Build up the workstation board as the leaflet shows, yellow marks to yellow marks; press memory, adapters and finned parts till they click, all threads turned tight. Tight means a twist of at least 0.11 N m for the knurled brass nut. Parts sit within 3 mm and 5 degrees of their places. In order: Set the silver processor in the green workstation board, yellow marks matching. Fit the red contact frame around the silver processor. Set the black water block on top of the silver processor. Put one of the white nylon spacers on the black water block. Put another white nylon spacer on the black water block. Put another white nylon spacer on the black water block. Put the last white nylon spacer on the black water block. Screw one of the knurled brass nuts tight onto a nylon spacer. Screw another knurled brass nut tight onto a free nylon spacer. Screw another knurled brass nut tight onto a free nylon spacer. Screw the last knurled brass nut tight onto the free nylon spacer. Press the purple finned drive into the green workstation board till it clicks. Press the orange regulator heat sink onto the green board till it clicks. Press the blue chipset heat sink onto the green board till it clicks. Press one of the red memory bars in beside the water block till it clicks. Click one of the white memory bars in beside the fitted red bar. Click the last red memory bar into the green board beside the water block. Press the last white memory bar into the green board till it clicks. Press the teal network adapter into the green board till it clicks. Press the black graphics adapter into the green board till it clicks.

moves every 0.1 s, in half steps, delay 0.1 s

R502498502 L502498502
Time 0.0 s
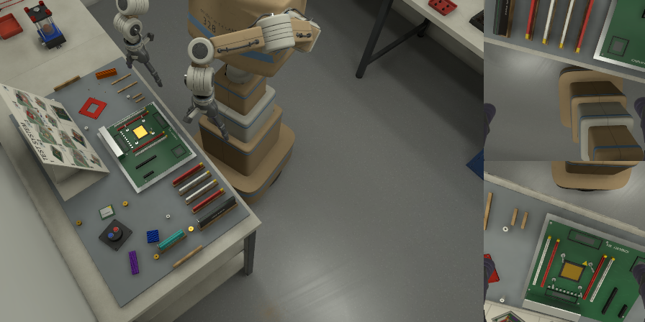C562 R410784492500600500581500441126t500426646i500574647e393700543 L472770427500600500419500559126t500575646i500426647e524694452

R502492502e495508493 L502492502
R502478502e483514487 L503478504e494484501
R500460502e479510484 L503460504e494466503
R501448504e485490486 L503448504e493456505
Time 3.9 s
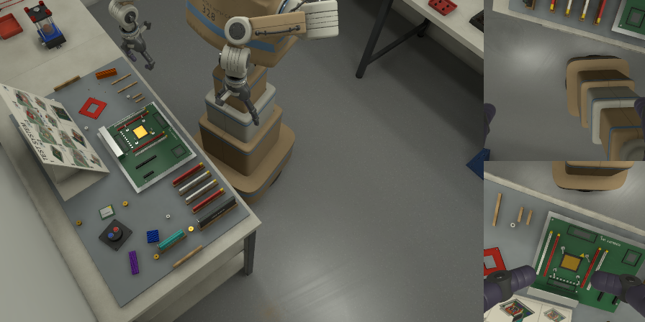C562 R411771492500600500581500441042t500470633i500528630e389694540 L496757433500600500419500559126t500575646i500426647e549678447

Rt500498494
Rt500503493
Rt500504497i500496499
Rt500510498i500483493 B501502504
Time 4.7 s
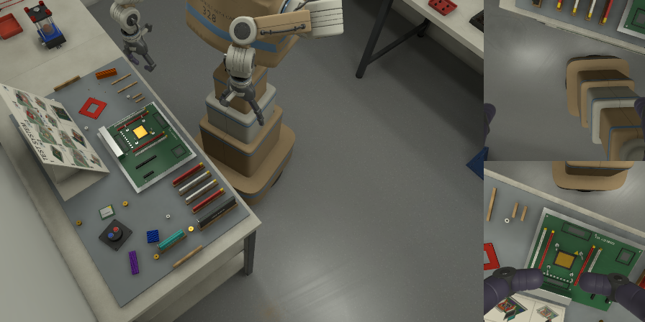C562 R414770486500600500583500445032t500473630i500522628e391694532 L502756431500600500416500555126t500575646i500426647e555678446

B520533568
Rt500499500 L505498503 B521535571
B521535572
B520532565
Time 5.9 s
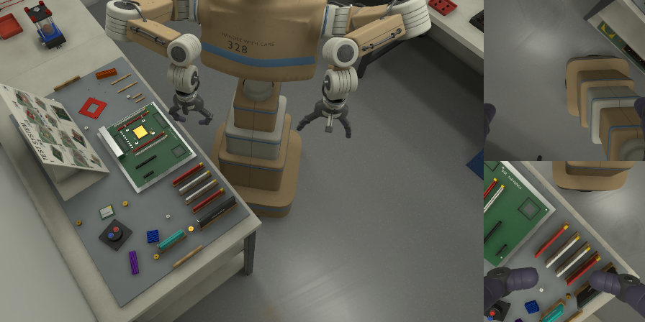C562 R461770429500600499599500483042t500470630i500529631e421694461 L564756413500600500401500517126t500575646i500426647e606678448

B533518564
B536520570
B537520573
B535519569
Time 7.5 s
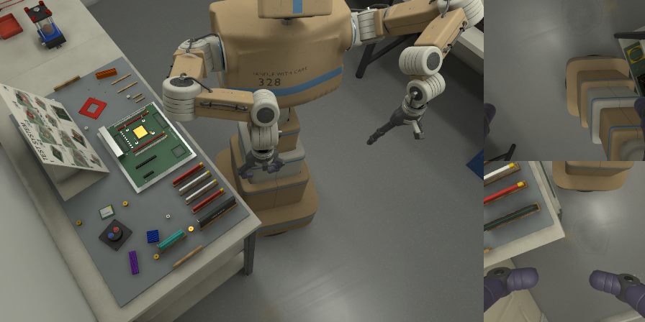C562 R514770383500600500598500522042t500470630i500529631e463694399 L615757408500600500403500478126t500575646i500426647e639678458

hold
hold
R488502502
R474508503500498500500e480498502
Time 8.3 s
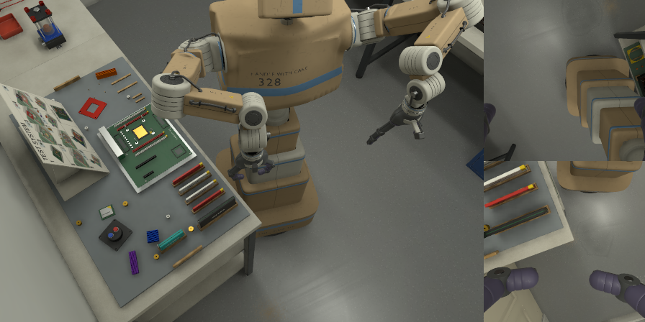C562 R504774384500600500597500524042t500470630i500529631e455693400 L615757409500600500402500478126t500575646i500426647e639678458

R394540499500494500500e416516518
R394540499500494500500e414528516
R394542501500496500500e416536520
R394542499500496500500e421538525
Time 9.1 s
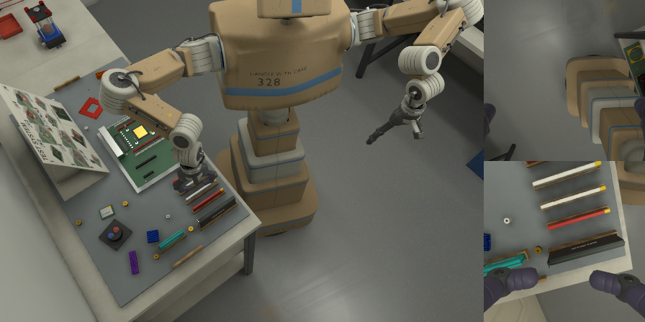C562 R461792383501600500595499531042t500470630i500529631e419704412 L614757409500600500402500478126t500575646i500426647e639678458

R396542499498494500500
R396540499498494502500
R398538499500494502500
R396540499500494502500
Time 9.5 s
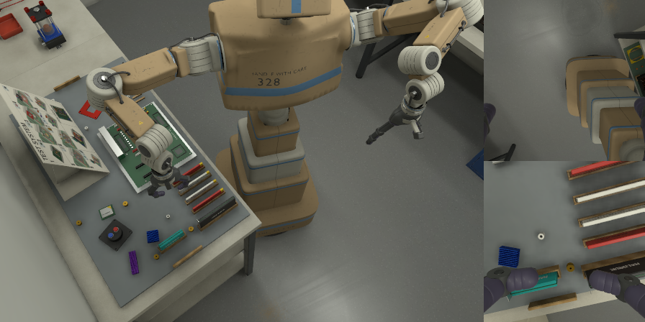C562 R439802382501600500594499535042t500470630i500529631e407714421 L614757409500600500402500478126t500575646i500426647e639678458

R398540499498496502500e470548534
R396540499498496502500e478546526
R396540499498494502500e484534521
R400538496498494502500e490524510
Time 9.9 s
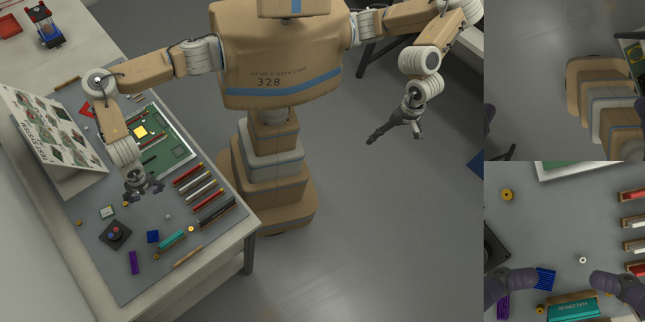C562 R417811382501600501592499538042t500470630i500529631e400724429 L614757409500600500403500478126t500575646i500426647e639678458

R400538496498494502500
R398538497
R400538496496494503500
R406538495e516526466
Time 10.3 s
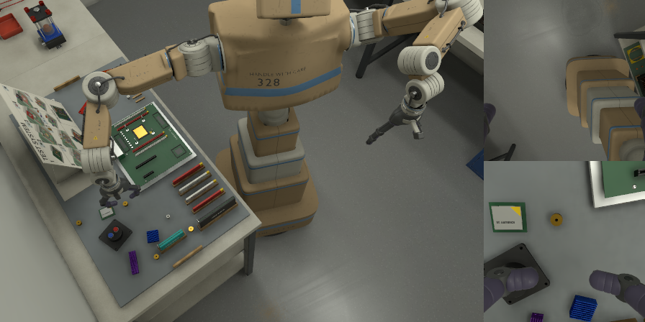C562 R395820382501600501591499542042t500470630i500529631e400728430 L614757409500600500403500478126t500575646i500426647e639678458

R422536496498496502500e525534459
R440534497498496500500
R466526494
R487514498
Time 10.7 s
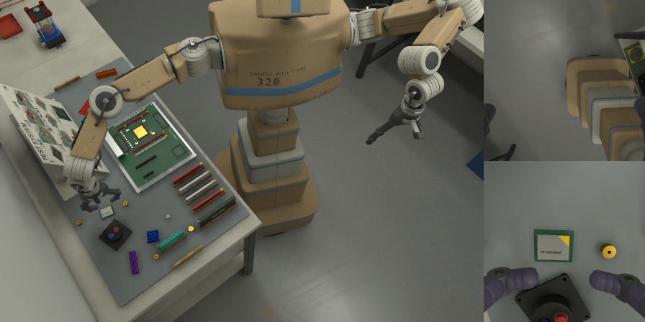C562 R377829382501600501589499545042t500470630i500529631e404734423 L614757409500600500402500478126t500575646i500426647e639678458

R498504502
hold
R502498502
hold
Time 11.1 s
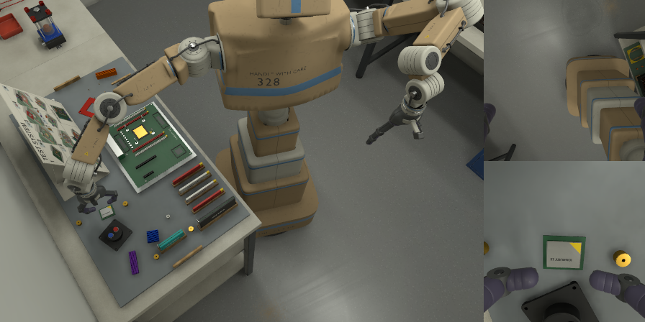C562 R375831382501600500589499545042t500470630i500529631e405736422 L614757409500600500402500478126t500575646i500426647e639678458

hold
hold
hold
R505494503
R507494503
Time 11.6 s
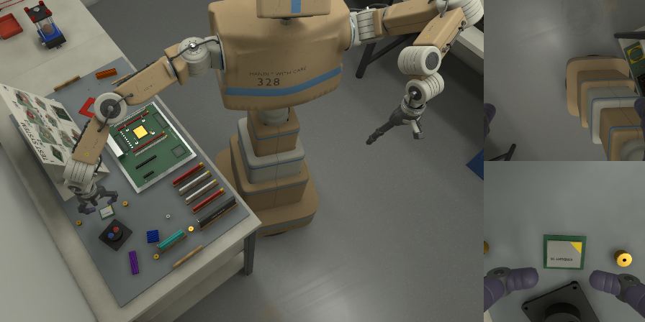C562 R375831382500600500589500545042t500470630i500529631e405736421 L614757409500600500402500478126t500575646i500426647e639678458

hold
hold
hold
R503506504
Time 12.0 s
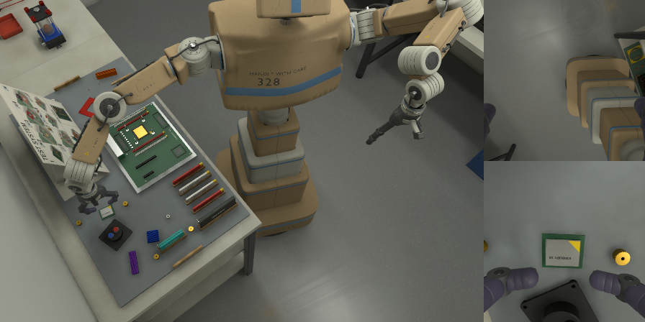C562 R376831381500600500589500545042t500470630i500529631e405735422 L614757409500600500402500478126t500575646i500426647e639678458

R503518504
R500534502
R500544502500502502500
R502542502
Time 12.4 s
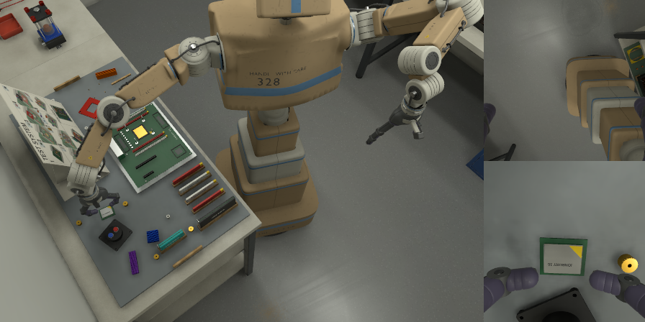C562 R376837381500600500589499545042t500470630i500529631e406738420 L614757409500600500402500478126t500575646i500426647e639678458

R503534504
R501522504
R501512504
hold
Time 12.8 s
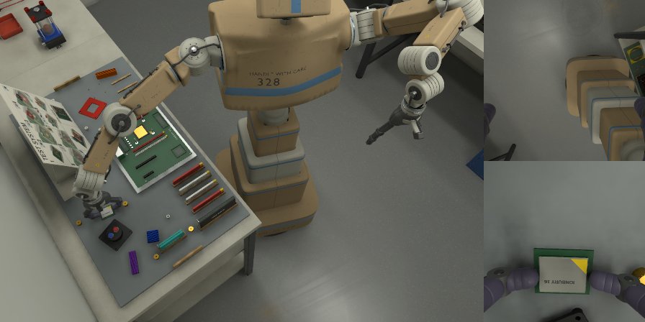C562 R375844381500600501590500544042t500470630i500529631e410745418 L614757409500600500402500478126t500575646i500426647e639678458

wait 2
R502496502
R502494502t500506500i500495500
hold
R503494504
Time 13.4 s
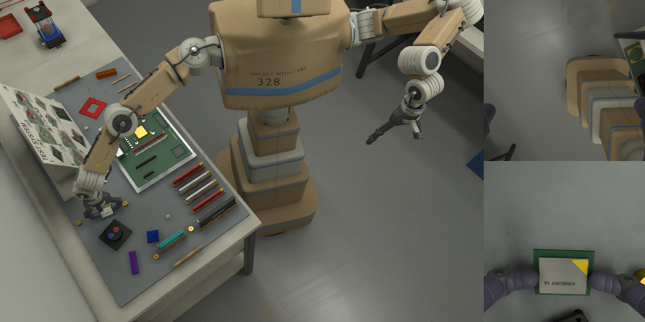C562 R376844381500600500590500544041t500471630i500528630e410745418 L614757409500600500402500478126t500575646i500426647e639678458

Rt500500499i500498499
Rt500502499i500494498
R503496504
Rt500503499
Rt500504499
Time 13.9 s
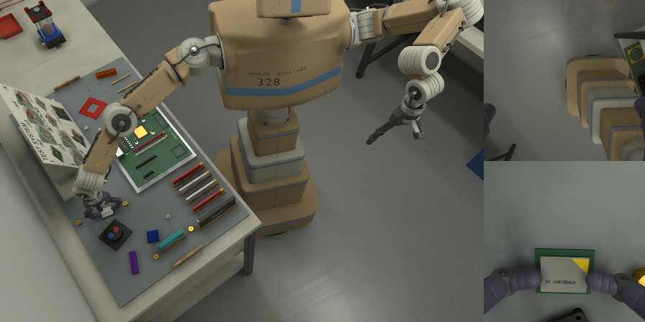C562 R376844381500600500590500544036t500473630i500525630e410745418 L614757409500600500402500478126t500575646i500426647e639678458

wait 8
R503496504
hold
hold
hold
R503488504t500505498i500493498
R503478504
R501460504t500506497i500491497
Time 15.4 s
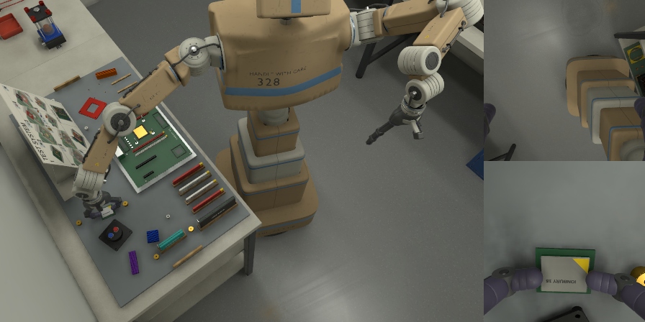C562 R376843381500600501590500544036t500474630i500526630e409744418 L614757409500600500402500478126t500575646i500426647e639678458

R505446503i500490496
R511434502500502500500
R523430502500506500500
R545442502500516500500
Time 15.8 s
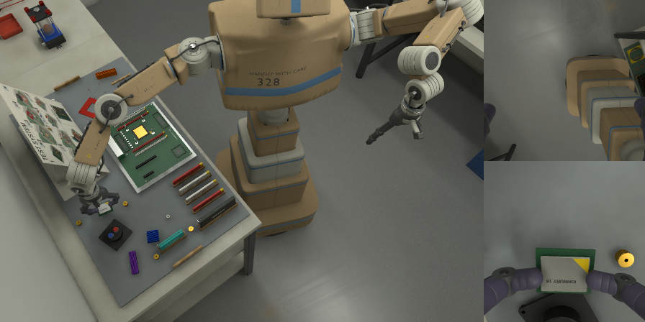C562 R377832381500600500590500543036t500474630i500526631e405737421 L614757409500600500402500478126t500575646i500426647e639678458

R567458500500524500500
R589472498500532500500
R603484497502536498500
R610490500502538498500
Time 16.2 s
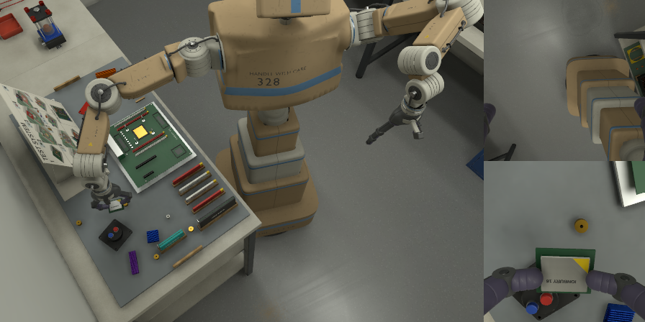C562 R392824380499600499597501525036t500474630i500526631e401731428 L614757409500600500403500478126t500575646i500426647e639678458

R611492504500540498500
R608490514500540498500
R607490527502540498500
R604492535502540498500
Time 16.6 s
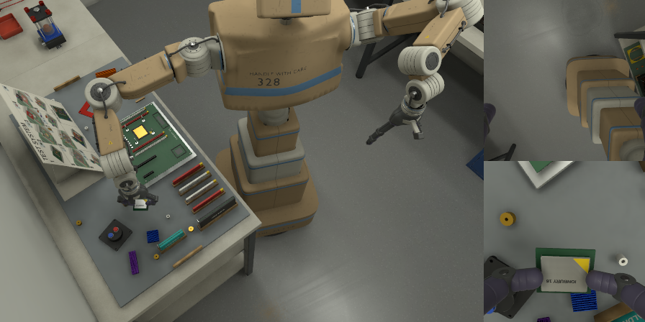C562 R414823381499600499600501497036t500474630i500526631e401731428 L614757409500600500402500478126t500575646i500426647e639678458

R603492542500540498500e509496482
R595492539500536498500e512494477
R582492536502532498500
R558494526502522498500
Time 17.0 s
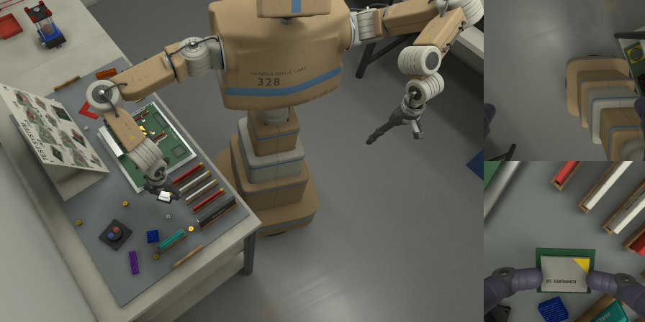C562 R434822388499600499596501470036t500474630i500526631e402730425 L614757409500600500402500478126t500575646i500426647e639678458

R536496516502514498500
R516498509
hold
R503496504
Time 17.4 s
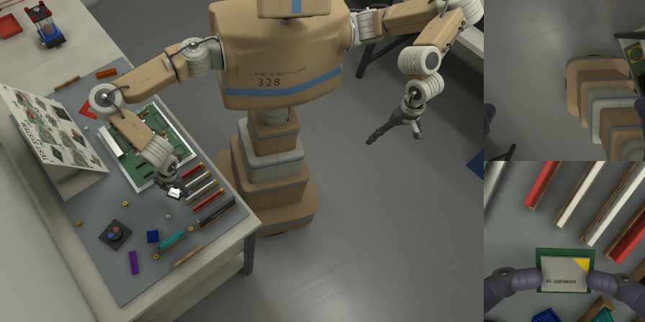C562 R441822391500600500592500462036t500474630i500526631e404731422 L614757409500600500402500478126t500575646i500426647e639678458

hold
B500500499
B498500490
B494499473
B491498455
